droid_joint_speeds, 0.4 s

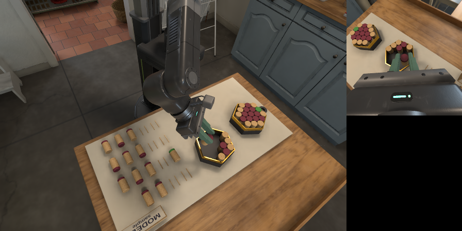R joints 52 44 70 48 62 83, 503 -408 136, 63 26 -73, 38 -92 0, 22. Torso joints 472. Base. Camera 565 -695 632, -32 45 -83, 77 63 4

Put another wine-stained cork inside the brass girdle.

[0.01, 0.03, 0.00, 0.13, 0.00, -0.09, 1.00, 0.000, 0.000, 0.000, 0.000]
